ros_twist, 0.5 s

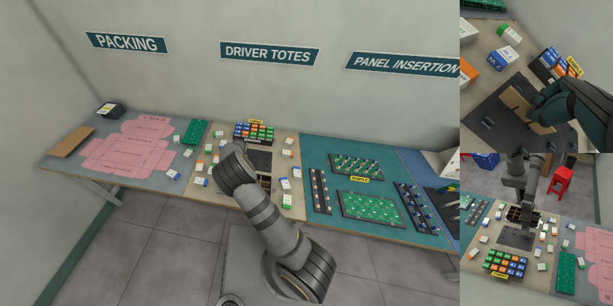R 571 184 47, 0 0 -100, 100 -8 0, 0, tips 13 35 104, 19 44 105, 3 45 105. Base. Camera 15 168 752, 62 7 -78, 12 -99 0

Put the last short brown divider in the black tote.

twist: {linear: {x: -0.073, y: 0.007, z: 0.068}, angular: {x: 0.00, y: -0.02, z: 0.68}}
gripper: {position: 0.001}
thumb: {thumb_x: 0.000, thumb_y: 0.000, thumb_z: 0.000}
index: {index_x: 0.000, index_y: 0.000, index_z: 0.000}
middle: {middle_x: 0.000, middle_y: 0.000, middle_z: 0.000}
cmd_vel: {linear: {x: 0.000, y: 0.000}, angular: {z: 0.000}}
